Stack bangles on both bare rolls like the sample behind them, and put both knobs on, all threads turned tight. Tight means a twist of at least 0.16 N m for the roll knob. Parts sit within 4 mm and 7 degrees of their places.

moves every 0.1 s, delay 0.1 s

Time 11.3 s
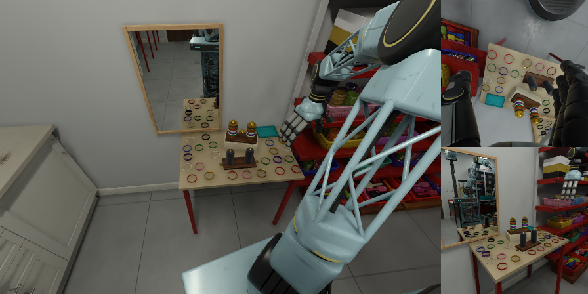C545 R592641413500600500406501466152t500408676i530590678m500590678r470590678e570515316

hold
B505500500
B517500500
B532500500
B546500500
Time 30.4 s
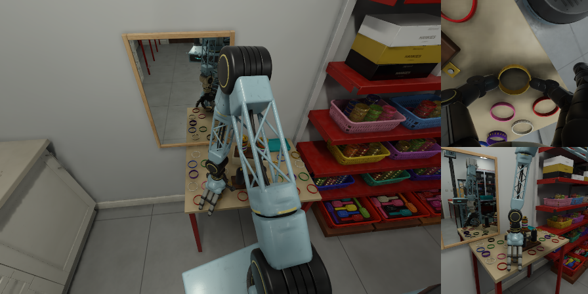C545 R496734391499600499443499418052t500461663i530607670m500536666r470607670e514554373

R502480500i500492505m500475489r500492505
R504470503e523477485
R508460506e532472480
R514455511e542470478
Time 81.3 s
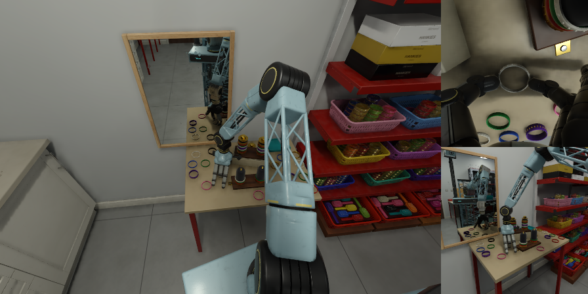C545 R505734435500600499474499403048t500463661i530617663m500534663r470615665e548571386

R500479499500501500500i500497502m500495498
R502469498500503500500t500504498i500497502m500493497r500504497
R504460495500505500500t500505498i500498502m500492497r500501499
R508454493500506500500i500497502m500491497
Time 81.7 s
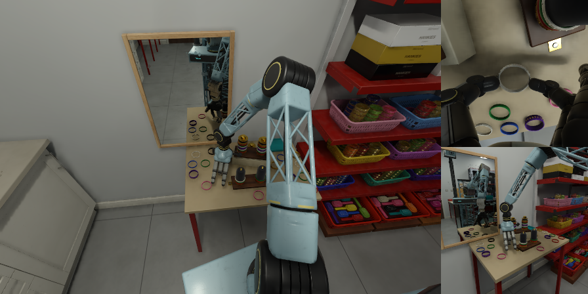C545 R505724434500600499471499404049t500463660i530614665m500534662r470618663e550561381

R512451488499506500500t500506498i500497502m500490496r500499501
R520454484499506500500t500507498i500497502r500497502
R526458480499506500500i500497502m500489496
R533465478499507500500
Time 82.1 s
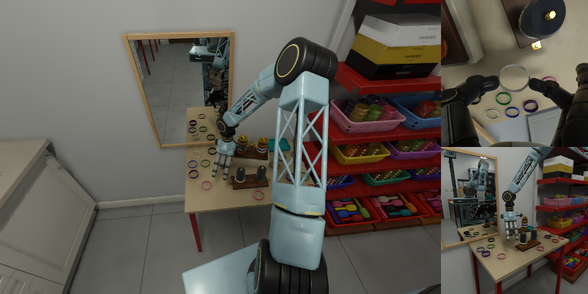C545 R510707430500600499464499407049t500462660i530611667m500534662r470617664e554550371

R538471478499507500500t500509497i500497502m500487495r500496503
R544479479499507500500i500497502r500495504
R548485481499507500500t500510497i500497502m500486495r500495503
R551492485499507500500t500510496i500497502m500485494r500498501
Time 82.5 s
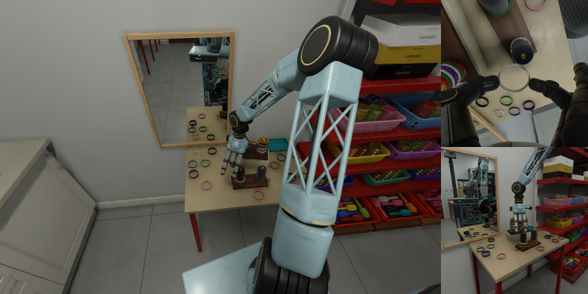C545 R525694421500600500455499411048t500463660i530608670m500534662r470612667e562537358

R553497491499506500500
R551502495499506500500t500511496i500497502m500483494r500496502
R548507500500506500500
R538511502500505500500t500513495i500497501m500482492r500494503
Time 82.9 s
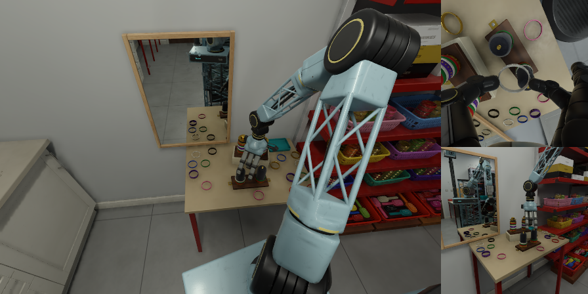C545 R549693416499600499446498416048t500463660i530604672m500534662r470608670e575535349

R526514503i500498501m500481492r500494503
R514512503500502499500t500514495i500497501m500480492r500494503
R505506501500501499500i500496502m500479491r500495503
hold
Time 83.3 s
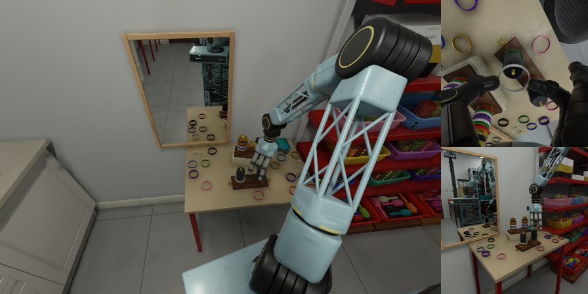C545 R558698417499600499443498418048t500463661i530602673m500534662r470601673e579538351

Rt500515494i500496502m500478491r500497502
hold
R499502500i500497501r500497501
R499506500
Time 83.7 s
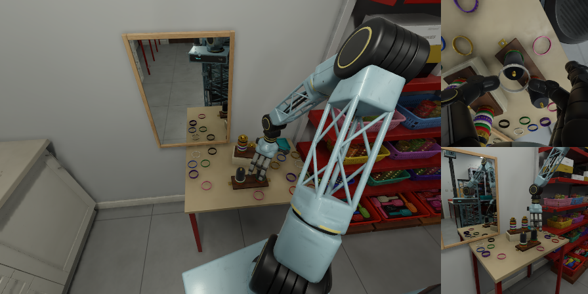C545 R559698417499600499443499418048t500463661i530596676m500534662r470597676e579538351

R500512500
R500516500
R500521500
R500525500
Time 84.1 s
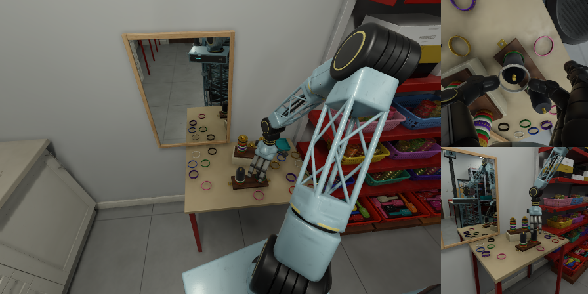C545 R558703417499600499443498418048t500463661i530595676m500534662r470595676e579540354

R500528500
R500529499
R500528500
R500525500
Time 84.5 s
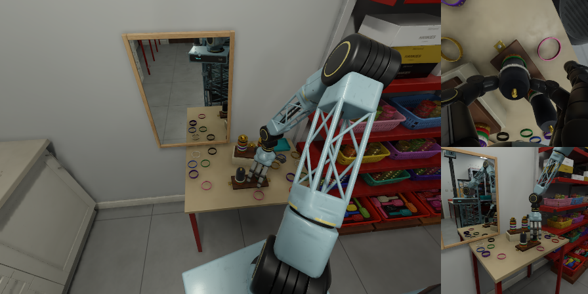C545 R558715417499600498443498418048t500463661i530595676m500534662r470595676e579547361

R500519500t500508497m500488496
R500514499t500499500m500499500
R500509500t500499501m500500501
Rm500501502
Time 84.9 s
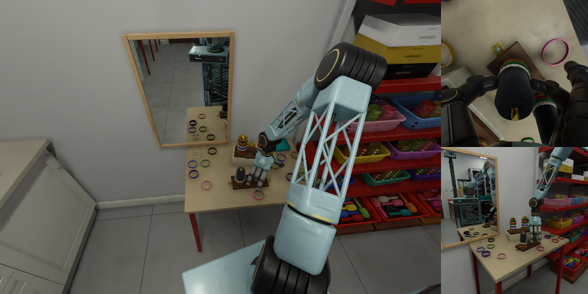C545 R558723417499600499443498418049t500462661i530595676m500534662r470595676e578553367

Rt500499502m500502503
Rt500499502m500502503
Rt500495508i500505498m500505507r500505497
Rt500495507i500517491r500515492
Ri500520489m500503504r500517490
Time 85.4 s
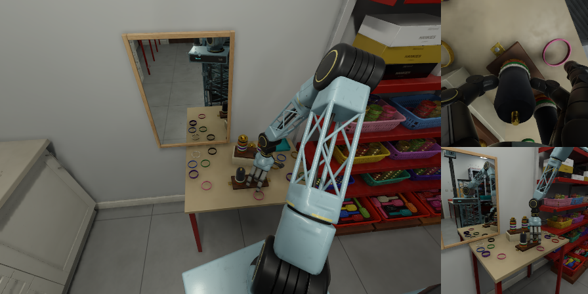C545 R559723417499600499443499418057t500459666i530598675m500539669r470598674e578553367

Rt500497502i500518488m500501501r500520487
R500492500t500499500i500514490r500515489
R500479500500501500500t500501499i500509492r500511492
R500464500500502500500t500502498i500506495m500501500r500506495
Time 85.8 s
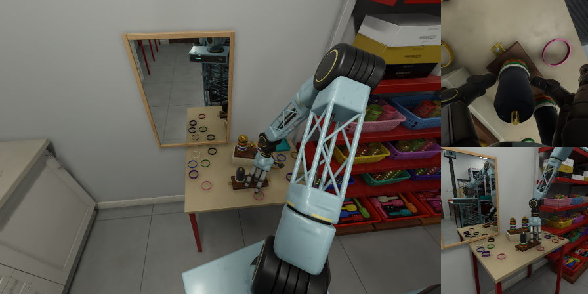C545 R559722417499600499443499418063t500455671i530618663m500541671r470618662e578552366

R499453500500503500500i500504497m500500499r500503497
R504448497500504500500t500502499i500502499m500498500r500501499
R511447491500505500500t500505498i500497503m500493499r500498502
R526458487500505500500t500501500i500499500m500498500r500501500
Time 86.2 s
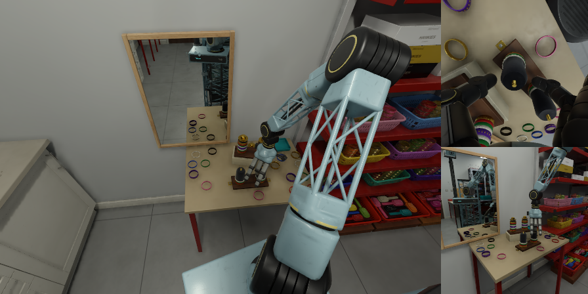C545 R559704417500600499439499421061t500457669i530625657m500541670r470624657e578541355

R541474487499505501500t500503500i500499501m500496499r500498502
R552495492499505501500t500505499i500496504m500493498r500492506
R555510500499505501500t500506498i500493506m500492497r500493506
R553521507500505500500t500504498i500491507r500492506
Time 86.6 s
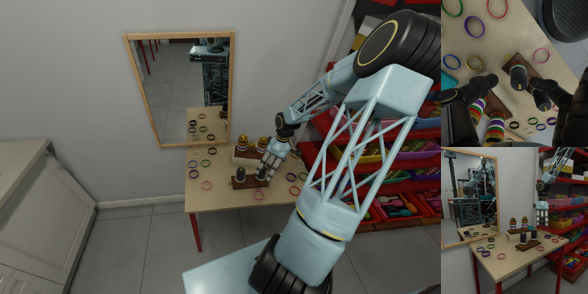C545 R574693412499600499434499425051t500460668i530621660m500535669r470621660e585534342

R550527513500505500500t500495499i500506495m500508500r500507494
R546532516500505499500i500507494
R541537517500505499500i500508493
R533541516500505499500t500497500i500504496
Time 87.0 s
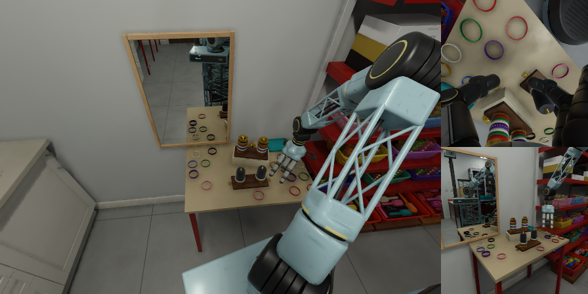C545 R596705417498600499428498431054t500460666i530622660m500538668r470623658e599548349

R526544513501505499500
R517540509501504499500t500499500
R509533505
R503521503
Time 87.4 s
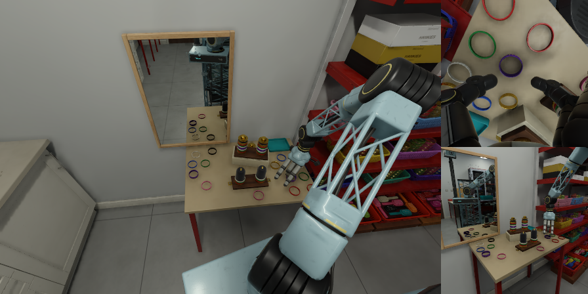C545 R606720422498600498424498435058t500458666i530624657m500540668r470625657e604559355

R501509501
hold
hold
R499500500
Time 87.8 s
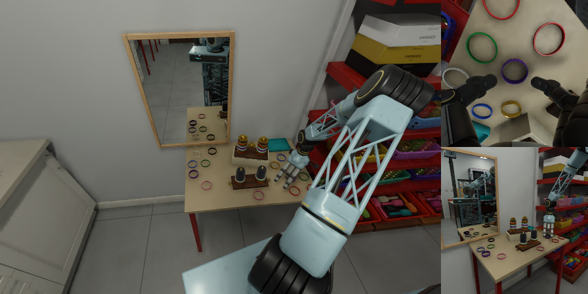C545 R607725423499600499424499435059t500458666i530625657m500540668r470625657e605562358

hold
hold
R499500500
hold
hold
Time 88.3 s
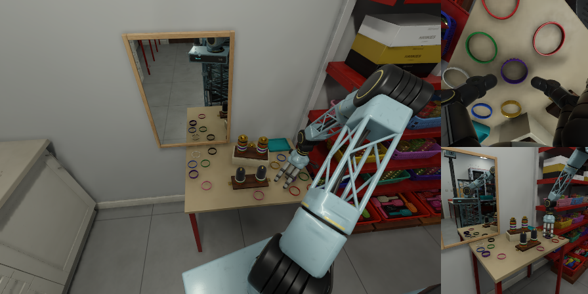C545 R607726423499600499424499435059t500458666i530625657m500540668r470625657e605562358

hold
R500507500
R499515500
R499520500
R500519500
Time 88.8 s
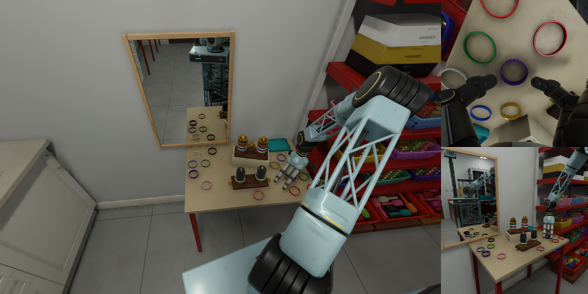C545 R607729423499600499424499435059t500458666i530625657m500540668r470625657e605564359

R500514499
R500509500
hold
hold
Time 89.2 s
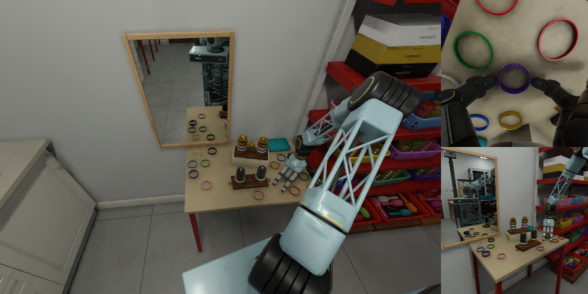C545 R607734423499600499424499435058t500458666i530625657m500540668r470625657e605569362

Rt500500501
Rt500502498m500498497
Rt500505492m500495492
Rt500509492m500492492
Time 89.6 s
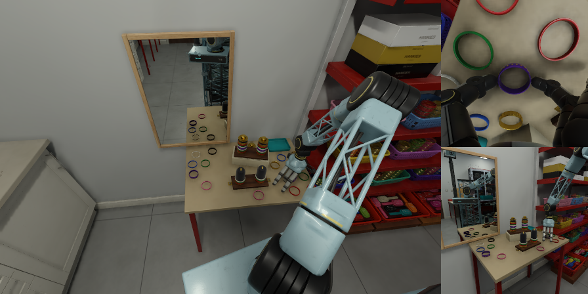C545 R607734423499600500424499435058t500458665i530625657m500540668r470625657e605568362

Rt500507499i500497502m500491500r500497503
Rt500510502i500494505m500482500r500494506
R500500500t500514500i500492506m500473495r500493506
Rt500515498i500492506m500473492r500492506
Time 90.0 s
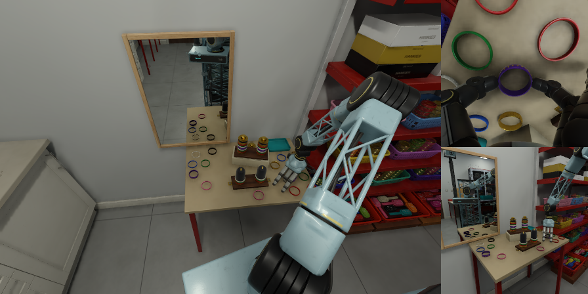C545 R607735423499600499424499435054t500461662i530622659m500538666r470623659e605569362

R500499500t500517494i500492506m500474489r500492506
R500498500t500517493i500492505r500492506
R500497500i500492505r500492505
R500495500i500492505r500492505
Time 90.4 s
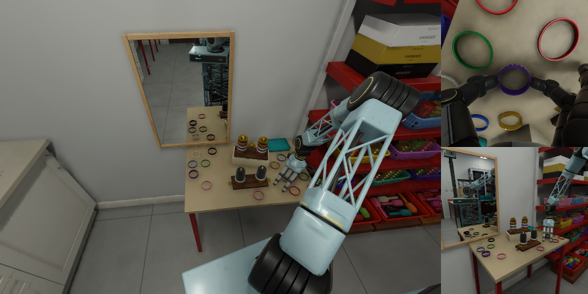C545 R607735423499600499424499435052t500461664i530612666m500536666r470613666e605569362

R500493499i500494504r500492505
R499491499i500494504r500492505
R498486497i500494504r500492504
R495479494500499500500i500493504r500495502
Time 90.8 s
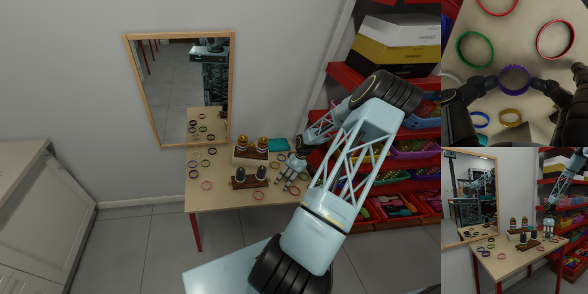C545 R606731423499600499424499435052t500461663i530603672m500537666r470602673e605565360

R490471488500498500500i500492504r500497501
R484466485500496500500r500496501
R476463484500495500500
R470462486499495501500
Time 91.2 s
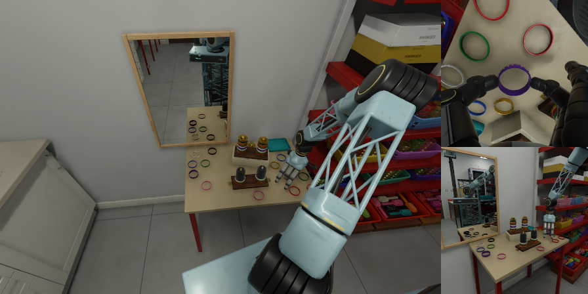C545 R603721418499600500426499433052t500461663i530596676m500537666r470597675e602557355

R466462489499496501500
R464464492499496500500
R460467496499495500500
R457470500499495501500
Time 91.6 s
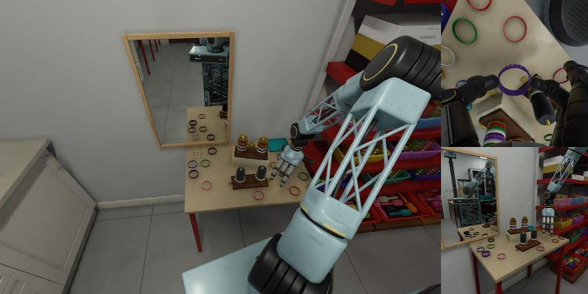C545 R587704413500600499431499428052t500461663i530595676m500537666r470594676e591541347

R455474503500495501500
R454479506500495501500
R455488508499495500500
R460497509499496500500
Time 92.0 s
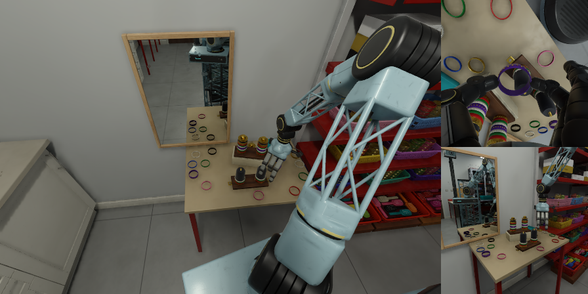C545 R569694415499600499436499423052t500461663i530595676m500537666r470594676e582535346

R472508507
R484513504500498501500
R494510502
hold
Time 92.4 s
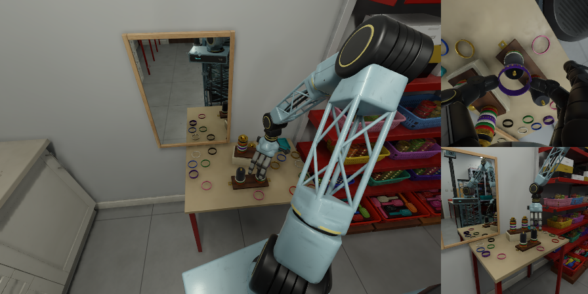C545 R559697417500600499439499421052t500461663i530595676m500537666r470594676e579537350

hold
R500500500
hold
hold
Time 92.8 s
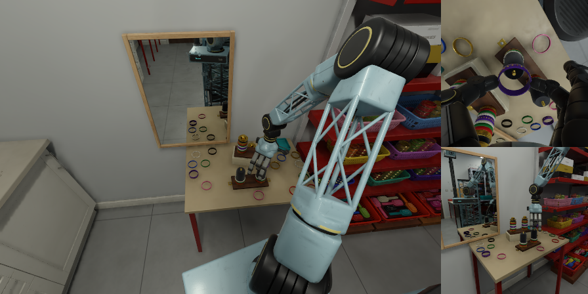C545 R558698417499600499439498420052t500461663i530595676m500537666r470594676e579538351

hold
R501500500
hold
hold
hold
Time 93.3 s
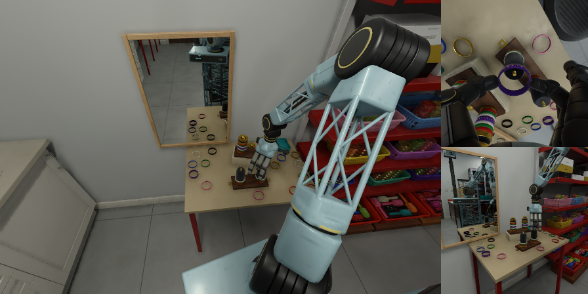C545 R559698417499600499439498420052t500461663i530595676m500537666r470594676e579538351

R500504500
R499509499
R499517500
R500522500
R501528500
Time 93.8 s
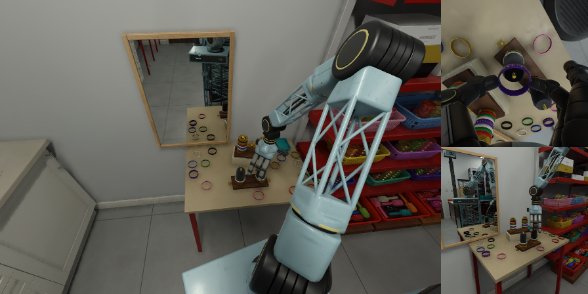C545 R558701417499600499439498420052t500461663i530595676m500537666r470594676e579540354

R500532499
R500532499
R500528500t500512496m500480492
R500521500t500504499m500493498
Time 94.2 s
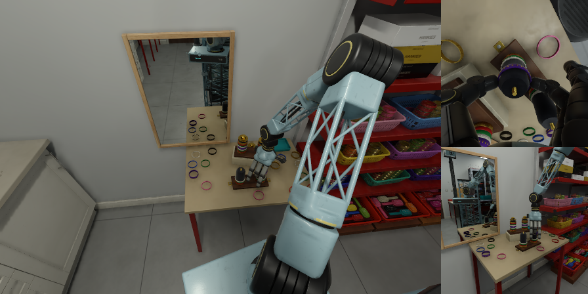C545 R559715417499600498439498420052t500461663i530595676m500537666r470594676e579549363

R500515500t500500501m500500501
R500508499t500499501m500500502
Rt500499502m500500503
Rt500499503m500500503
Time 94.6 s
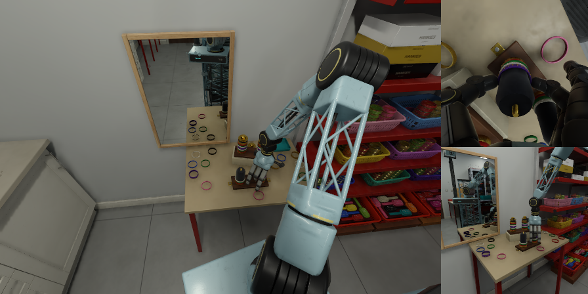C545 R558721417499600499439498420056t500460664i530595676m500539667r470594676e578552366

Rt500497506i500502499m500502506r500502499
Rt500497507m500503508
Rt500498505i500507497m500502505r500507497
R500498500t500499502i500517490m500501501r500514492
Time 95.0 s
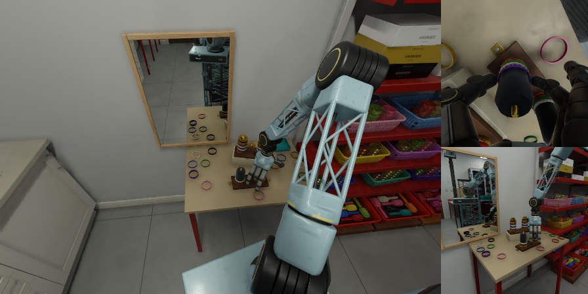C545 R558721417499600499439498420064t500456671i530596676m500543675r470596675e578551366

R500488501i500520488m500501499r500522487
R500475501i500518488r500519488
R500460500t500499499i500514490r500511493
R498452500t500501497i500510492m500500498r500509493
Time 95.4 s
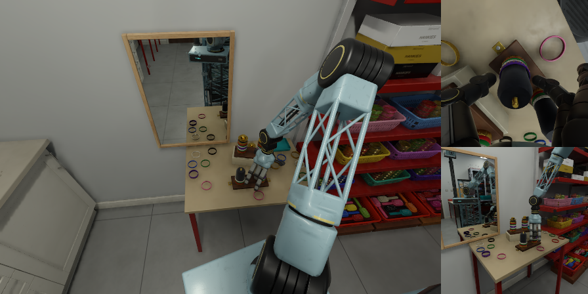C545 R558716417499600499440499420065t500455672i530615664m500543675r470616664e578548363

R491448502t500503496m500498498
R481451502t500505499i500499500m500492499r500502498
R467460504t500500498i500501499m500500498r500502498
R456470505t500501498m500499499r500501499
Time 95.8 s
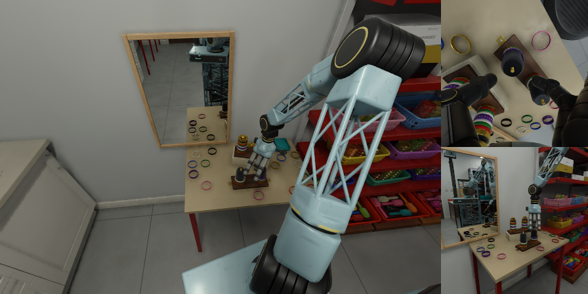C545 R553694418499600499439499420058t500458670i530623658m500539673r470623658e575534349

R447482507t500506499i500497503m500490498r500497503
R445491507t500499499i500501500m500501498r500501499
R444500507t500500501i500499500m500499499r500500499
R445505507500500500500t500504499i500497502m500494498r500497502
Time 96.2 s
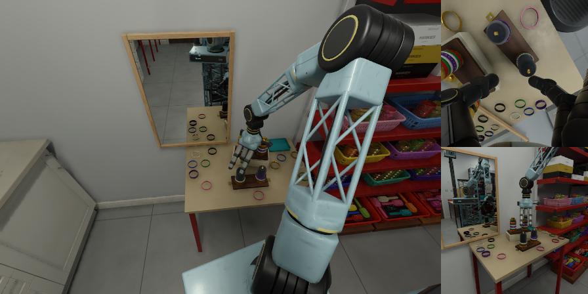C545 R532687421499600499439499421053t500460668i530624658m500536671r470623659e564533352

R445510506t500499499i500501499m500503500r500502499
R446514506t500503499i500502498m500496499r500499502
R447518506500500500500t500496499i500507494m500506498r500503498
R447520506r500501499
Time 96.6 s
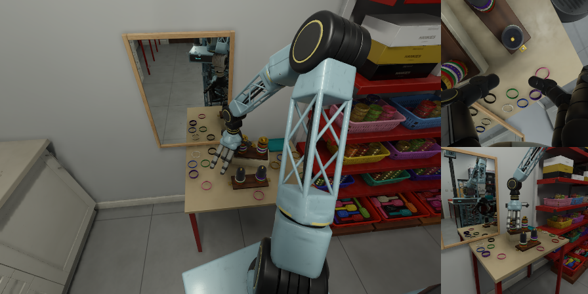C545 R512691423499600499439499421051t500461667i530620661m500536670r470624658e554537359

R448523506
R450525506
R452527505
R452528505
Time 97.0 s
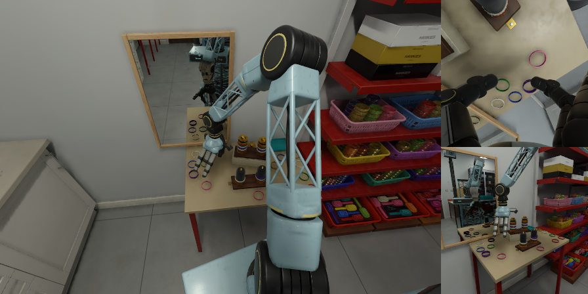C545 R488701426499600498439498421058t500458666i530625657m500540668r470624657e537548371

R454531505
R456533505
R460534504
R465533504
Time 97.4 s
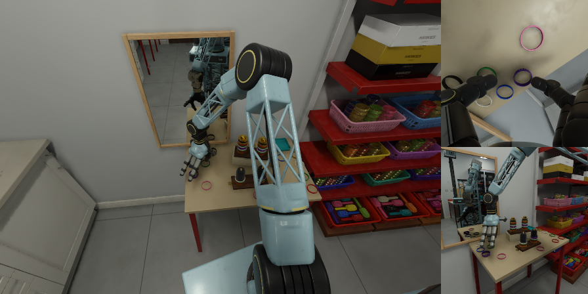C545 R471713428499600498439498421058t500458666i530625657m500540668r470625657e526557378

R475529503
R485522502
R494512501
hold
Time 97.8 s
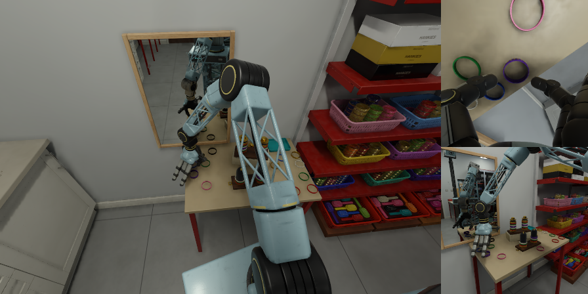C545 R460725429499600498439498421058t500458666i530625657m500540668r470625657e516567383

hold
hold
R500500500
R500501499
R499507498
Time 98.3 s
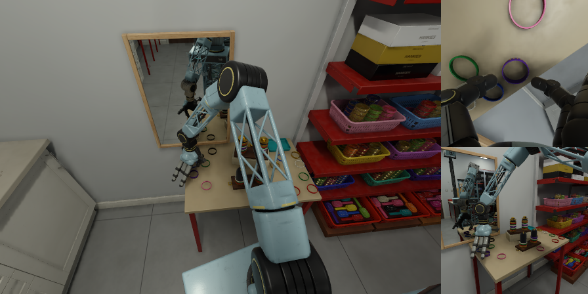C545 R460726430499600499439499421058t500458666i530625657m500540668r470625657e515568383

R499515498
R499519499
R500519499
R500513500
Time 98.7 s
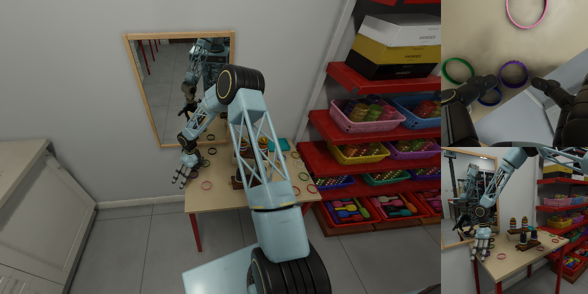C545 R459732429499600499439498421058t500458666i530625657m500540668r470625657e513572385

R500509500
R500504500
hold
hold
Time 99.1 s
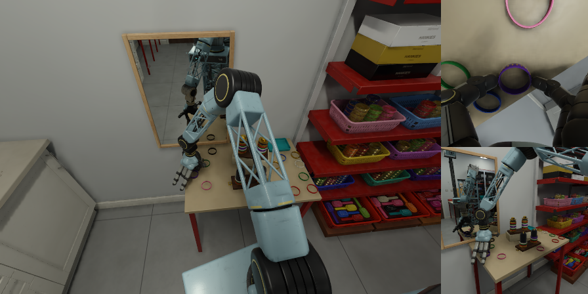C545 R459734429499600499439499421058t500459666i530625657m500540668r470625657e512574386

Rt500501498m500498497
Rt500505492m500495492
Rt500508493m500492493
Rt500505499i500499500m500496501r500499501
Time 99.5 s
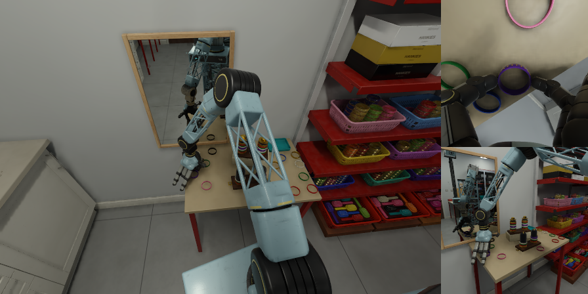C545 R459735429499600499439499421055t500460663i530625657m500538665r470625657e512574385

Rt500507502i500496503m500486500r500494505
Rt500512500i500493506m500475495r500493506
Rt500514498i500492506m500473491r500492506
R500499500t500516494i500492506m500474489r500492506
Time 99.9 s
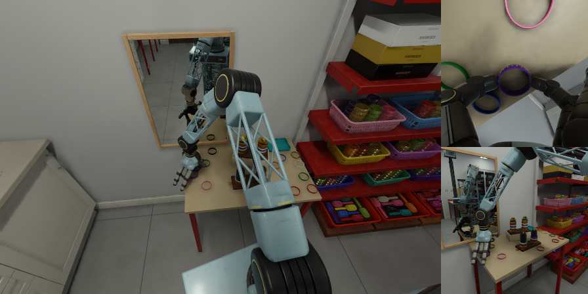C545 R459735429499600499439499421052t500461663i530620661m500536666r470619661e513574386

R500498500t500517493i500492506m500475489r500492506
R500497500i500492505r500492505
R500495500i500492505r500492505
R500493500t500516494i500492505r500492505
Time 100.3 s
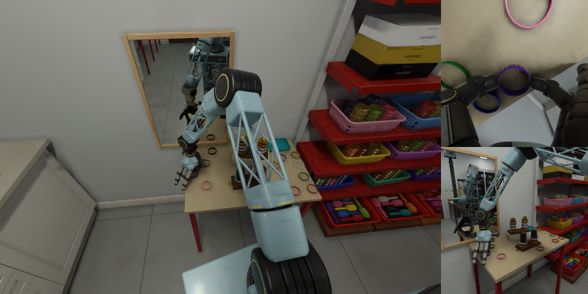C545 R459734429499600499439499421051t500461663i530609668m500536665r470609668e513573385

R501491500i500492505r500492505
R506486499i500492505r500492505
R513481498i500492504r500493504
R523475496
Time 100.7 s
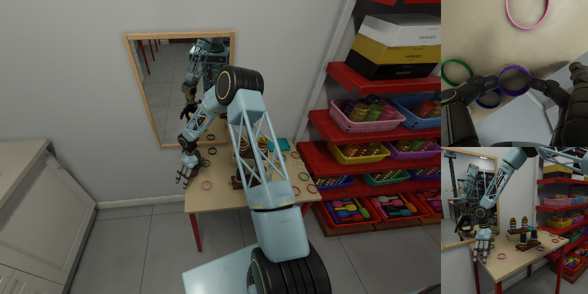C545 R461729429499600499439499421051t500462663i530600674m500536665r470600674e516569383

R532472493
R539470492i500497501r500499500
R542469491
R544470491
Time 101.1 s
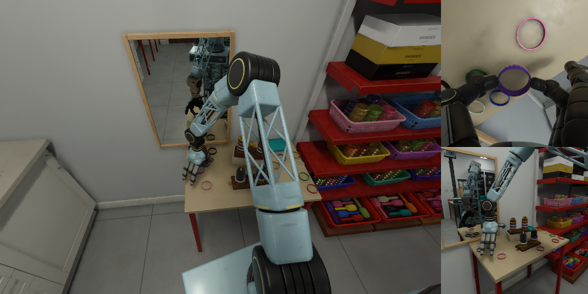C545 R472720426499600500439499421051t500461663i530596676m500536665r470597676e524559379

R545471491r500498501
R546472491
R546473490
R546474490
